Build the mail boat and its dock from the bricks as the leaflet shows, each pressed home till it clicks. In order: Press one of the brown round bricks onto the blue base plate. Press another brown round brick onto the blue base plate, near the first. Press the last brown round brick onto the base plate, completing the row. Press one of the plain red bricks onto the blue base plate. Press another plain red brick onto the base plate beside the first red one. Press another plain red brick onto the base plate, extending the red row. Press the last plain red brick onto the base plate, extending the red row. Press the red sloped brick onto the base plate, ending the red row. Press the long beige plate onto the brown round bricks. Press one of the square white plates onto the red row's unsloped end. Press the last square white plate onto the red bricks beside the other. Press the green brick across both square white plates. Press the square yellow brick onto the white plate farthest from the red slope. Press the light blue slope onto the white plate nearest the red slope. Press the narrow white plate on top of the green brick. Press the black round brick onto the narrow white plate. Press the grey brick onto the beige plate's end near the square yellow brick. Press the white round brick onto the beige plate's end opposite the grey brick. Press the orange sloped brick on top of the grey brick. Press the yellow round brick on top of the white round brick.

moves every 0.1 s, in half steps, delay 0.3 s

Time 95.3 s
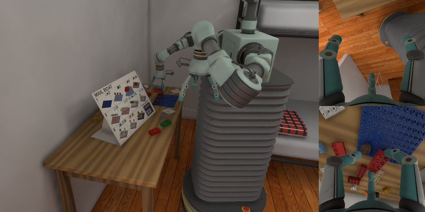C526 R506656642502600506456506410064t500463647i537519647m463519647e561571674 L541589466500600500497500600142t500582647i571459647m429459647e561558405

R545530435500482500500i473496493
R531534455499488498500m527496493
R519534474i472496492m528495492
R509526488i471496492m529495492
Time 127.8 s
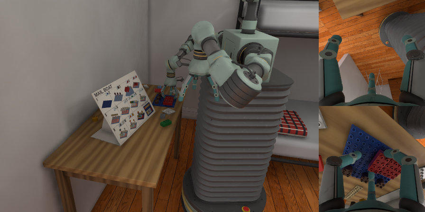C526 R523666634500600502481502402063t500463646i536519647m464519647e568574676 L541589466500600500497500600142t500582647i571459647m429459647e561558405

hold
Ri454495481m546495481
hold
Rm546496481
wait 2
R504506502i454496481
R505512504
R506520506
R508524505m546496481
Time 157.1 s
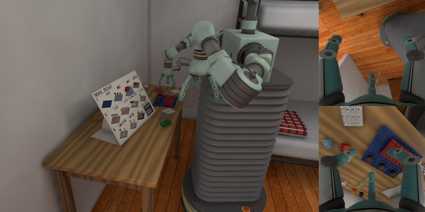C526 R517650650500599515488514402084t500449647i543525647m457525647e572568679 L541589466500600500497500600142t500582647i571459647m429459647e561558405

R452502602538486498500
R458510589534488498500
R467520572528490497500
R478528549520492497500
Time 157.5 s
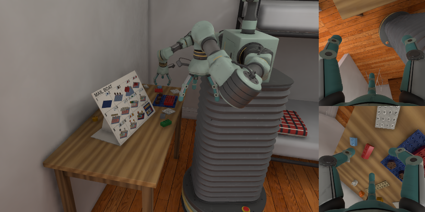C526 R508650667500594535496535406089t500447647i545526647m454526647e568569677 L541589466500600500497500600142t500582647i571459647m429459647e561558405

R487528529513494499500
R495518515
R500510504
hold
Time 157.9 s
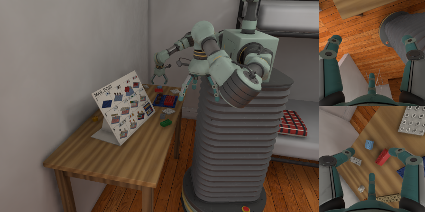C526 R503653679499588548502548412089t500447647i545526647m454526647e563571675 L541589466500600500497500600142t500582647i571459647m429459647e561558405

R502498499
hold
hold
hold
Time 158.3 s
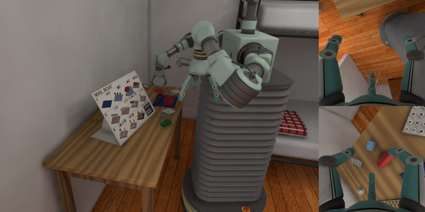C526 R502655680498587550503550413089t500447647i545526647m454526647e562573674 L541589466500600500497500600142t500582647i571459647m429459647e561558405

R502516499
R502534499
R502550499
R503552498
R502546499
R503536498
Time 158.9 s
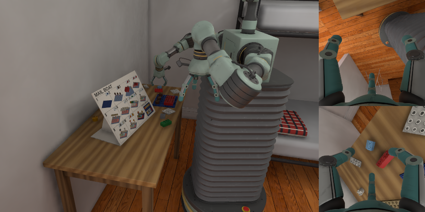C526 R502657680498587550503550413089t500447647i545526647m454526647e562573674 L541589466500600500497500600142t500582647i571459647m429459647e561558405

R502520499
hold
hold
Rt500504500i496498500m503498500
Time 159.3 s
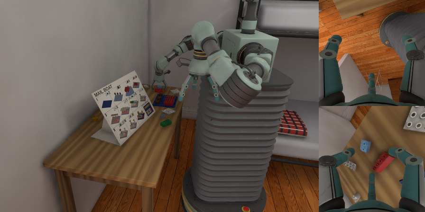C526 R502665680499587550503550413089t500447647i545526647m454526647e560577672 L541589466500600500497500600142t500582647i571459647m429459647e561558405

Rt500512500i490494500m510494500
Ri490494500m510494500
Rt500511500i490495500m510494500
Rt500504499i493497499m507497499
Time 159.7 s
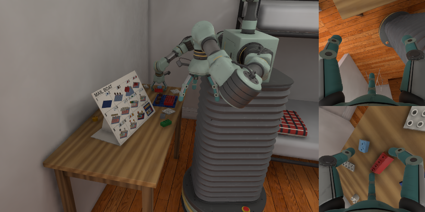C526 R502666680498587550503550413088t500448647i545526647m454526647e559578671 L541589466500600500497500600142t500582647i571459647m429459647e561558405

Rt500510497i483491495m517492495
Rt500517494i472485490m528486490
Rt500517494i471486489m529486489
Rt500507498i475492492m525492493
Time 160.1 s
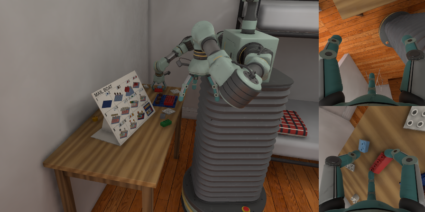C526 R502666680498587550503550413067t500461647i537520647m462520647e559578671 L541589466500600500497500600142t500582647i571459647m429459647e561558405

Rt500487505i496508501m504504501
Ri495510502m505506502
Ri494509502m506506502
Ri493505500m508504500
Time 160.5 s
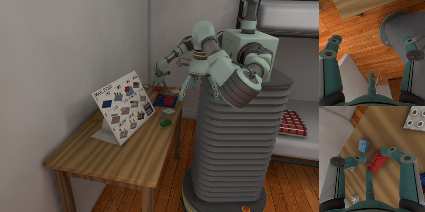C526 R502666680498587550503550413050t500478641i536510645m463511645e559578671 L541589466500600500497500600142t500582647i571459647m429459647e561558405

Ri491502499m511504499
Ri490501499m512503499
Ri489499498m513502498
Ri488499498m513500498
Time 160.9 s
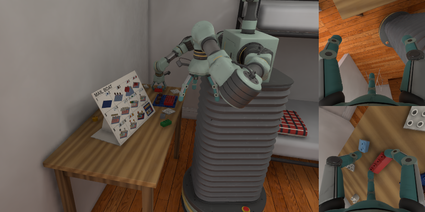C526 R502666680498587550503550413065t500464646i537521648m462519648e559578671 L541589466500600500497500600142t500582647i571459647m429459647e561558405

Ri487498498m514498497
R502486499498500501500i486497497m515498497
R503466498499504503500i485497497m516497496
R506450494495512508500i484496497m516496496
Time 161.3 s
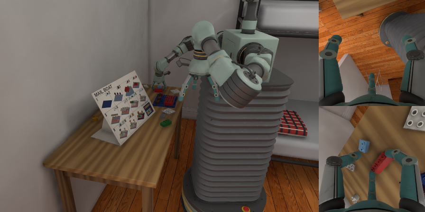C526 R502666680498587550503550413066t500464646i538522648m463522648e559578671 L541589466500600500497500600142t500582647i571459647m429459647e561558405

R509448488489528516500i483496496m517496496
R514456484485540521500i482495496m518496496
R515466479481550526500i481495496m518496496
R517474478481552526500i480495495m519496495
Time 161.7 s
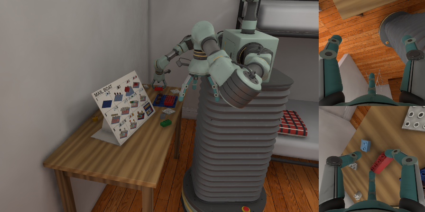C526 R502662679498587549499549413065t500464646i538521648m464521647e561576672 L541589466500600500497500600142t500582647i571459647m429459647e561558405

R516480476481554526500i479495495m520495495
R516482476480554524500i478495495m521495495
R516486476479556522500i477496495m522495495
R517486478480556521500i476496494
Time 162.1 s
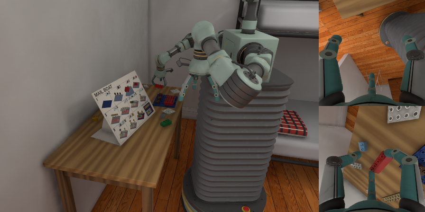C526 R504657676497591541471538412064t500464646i538519647m464520647e565573675 L541589466500600500497500600142t500582647i571459647m429459647e561558405

R517490478479556520500i475496494m523495494
R517490478480556517500i474496494m524495494
R517490478480556517500i474495493m525496493
R516490476479556515500i473495493m526496493
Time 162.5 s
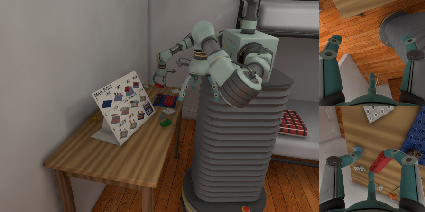C526 R507655672497595531441523422064t500464646i537519647m463519647e569571677 L541589466500600500497500600142t500582647i571459647m429459647e561558405

R516492476479558515500i472496493m527496493
R517492478480558512500i471496492m528496492
R516494476478558511500
R517494478477558509500i470495491m529495492
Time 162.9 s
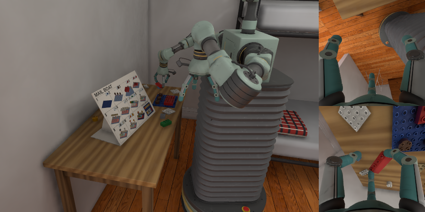C526 R509654668496598522419509442063t500464646i537519647m463519647e572570679 L541589466500600500497500600142t500582647i571459647m429459647e561558405

R516494476477558509500i469495491m530495491
R517494478478558506500m531495491
R517494478478558506500i468495490m532495491
R517494478479558504500i467495490
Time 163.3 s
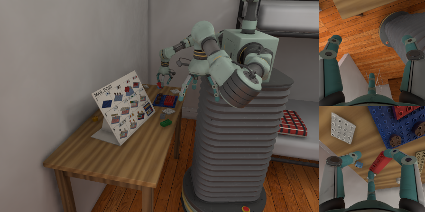C526 R511654665495599512404499470063t500464646i537519647m463519647e575569680 L541589466500600500497500600142t500582647i571459647m429459647e561558405

R516494476478558502500m533495490
R516494476478558499500i466495489m534495490
R517494478478558499500i465495489m535495489
R517494478477558497500i464495488
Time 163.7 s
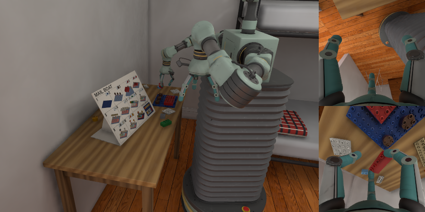C526 R514653661494600501400494502063t500464646i537519647m463519647e579568681 L541589466500600500497500600142t500582647i571459647m429459647e561558405

R517496478477558497500m536495489
R516496476476558496500i463495487m537495488
R516496476477558493500i462494487
R516496476479558492500m538495487
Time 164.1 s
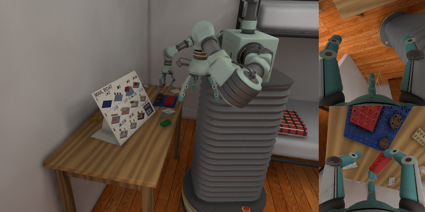C526 R516653657494599491406497534063t500464646i536519647m463519647e582567682 L541589466500600500497500600142t500582647i571459647m429459647e561558405

R516496476478558490500i461494486m539495487
R517496478477558489500i460494486
R517496478477558489500m540494486
R517498478477556486500i459494485m541494486
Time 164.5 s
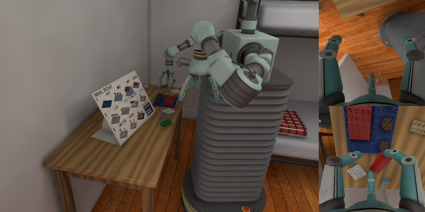C526 R518653653493598481421506562063t500464646i536519647m464519647e584567682 L541589466500600500497500600142t500582647i571459647m429459647e561558405

R517500478477556486500m541494485
R517500478478554483500i458494484m542494485
R517500478477556481500i457494483m542494484
R516502476476554480500m543494484
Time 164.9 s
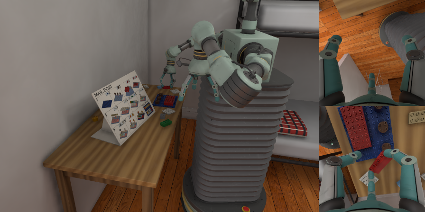C526 R520652649492596472445520581063t500464646i536519647m464519647e587566683 L541589466500600500497500600142t500582647i571459647m429459647e561558405

R516504476476554480500i456493482m544494483
R516508476477554477500
R516510476477552477500
R514516480479548478500i456494482
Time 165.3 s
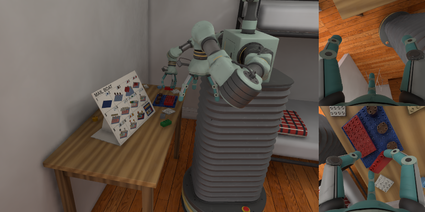C526 R523653646492592462474535590063t500464646i536519647m464519647e588566683 L541589466500600500497500600142t500582647i571459647m429459647e561558405

R511522484482536483500m544494482
R508522490488524488500i455494482m545494482
R506516494
hold
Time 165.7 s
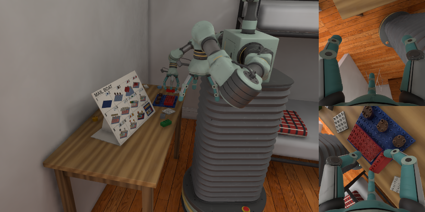C526 R525655642491588453504547588063t500464646i536519647m464519647e589566683 L541589466500600500497500600142t500582647i571459647m429459647e561558405

R502502496500502500500
Rm545495481
R502498499i455495481
hold
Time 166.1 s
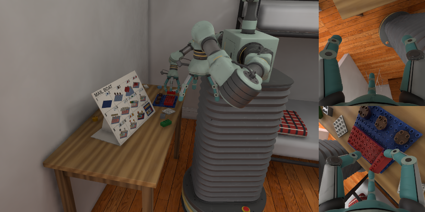C526 R526658641491586451513550585063t500464646i536520647m464519647e588567683 L541589466500600500497500600142t500582647i571459647m429459647e561558405

hold
R501506497503502498500
R500514496508506498500
R500522493i454495481m546495481
R500524493
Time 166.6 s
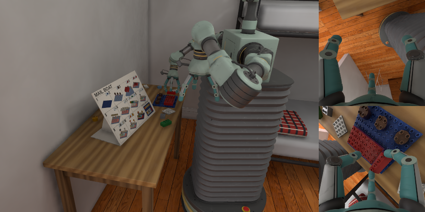C526 R526658641491587451513550586063t500464646i536520647m464520647e588568683 L541589466500600500497500600142t500582647i571459647m429459647e561558405

R501522495
R501516495
R502510496
R501506497i454495481m546495481
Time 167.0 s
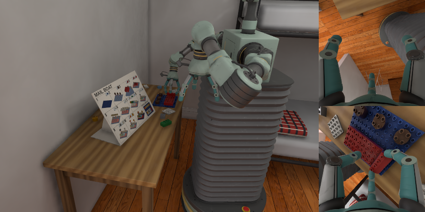C526 R525662640490588454516547587064t500464646i536520647m464520647e587569683 L541589466500600500497500600142t500582647i571459647m429459647e561558405

R502504499
hold
R502500499
hold
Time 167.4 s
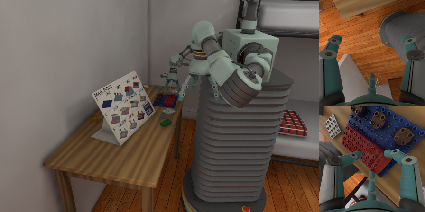C526 R525664640490588454516547587064t500464646i536520647m464520647e586570682 L541589466500600500497500600142t500582647i571459647m429459647e561558405

Rm546496481
R502498499i454496481
hold
hold
R504506502
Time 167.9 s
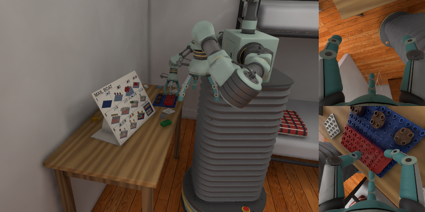C526 R525664640490588454516547587064t500464646i536520647m464520647e585570682 L541589466500600500497500600142t500582647i571459647m429459647e561558405

R507514503
R508520505
R509526506
R509530506
R510530505
Ri453498481
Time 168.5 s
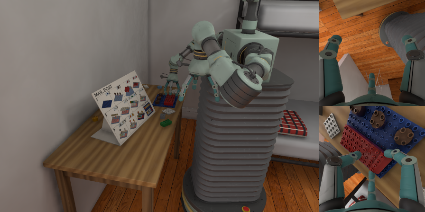C526 R525665640490588454516547587063t500464646i536520647m464520647e585570682 L541589466500600500497500600142t500582647i571459647m429459647e561558405

R509522504m546500482
Rm546501483
Ri452501482m546502483
Rm546503483
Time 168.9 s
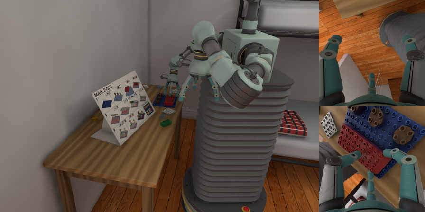C526 R526666641489588454516547587061t500464646i537516646m465516645e585571682 L541589466500600500497500600142t500582647i571459647m429459647e561558405

Ri452502482
R506512499i452503482m546504484
R501500495m547505484
R500492493t500490500i458509486m540511488
R499490491t500481500i465515489m533517491
R500492493t500482500i468516490m530518492
R502496496i471513492m528515493
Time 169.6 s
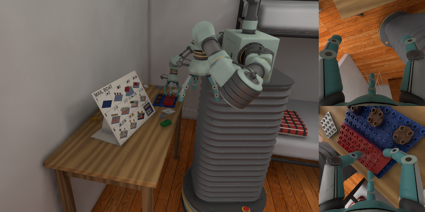C526 R525666640490589455516546587062t500463646i536517646m464517646e585571682 L541589466500600500497500600142t500582647i571459647m429459647e561558405

R503500498i473508493m528512493
R503502498t500499500i475504494m526509494
R503502498i477502494m524507494
R503502498i478501495m522505495
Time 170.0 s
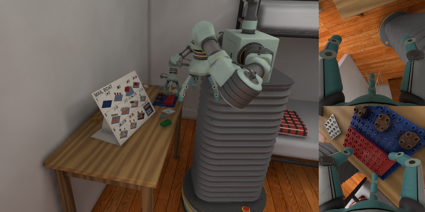C526 R525664639490588454516547587088t500444647i536534646m463533646e585571682 L541589466500600500497500600142t500582647i571459647m429459647e561558405

R502500496i480499496m520504496
Ri481498497m518502497
R502498496i483497498m516501497
Ri485496499m514500498
